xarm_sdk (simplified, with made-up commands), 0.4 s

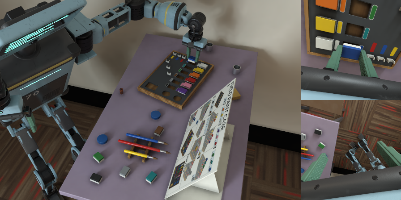R 404 -201 325, 0 0 -100, -52 -85 0, 110. L 316 722 56, 0 -1 -100, -97 -26 1, 37. Base. Camera 1124 -297 1060, -52 47 -71, 68 74 -1
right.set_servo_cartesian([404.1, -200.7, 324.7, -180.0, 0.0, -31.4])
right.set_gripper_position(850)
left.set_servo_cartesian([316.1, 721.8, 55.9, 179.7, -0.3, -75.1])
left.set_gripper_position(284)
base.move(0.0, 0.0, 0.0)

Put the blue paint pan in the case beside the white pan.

right.set_servo_cartesian([404.4, -200.6, 324.7, -180.0, 0.0, -31.4])
left.set_servo_cartesian([316.4, 722.7, 55.4, 181.0, -2.3, -75.1])
left.set_gripper_position(0)
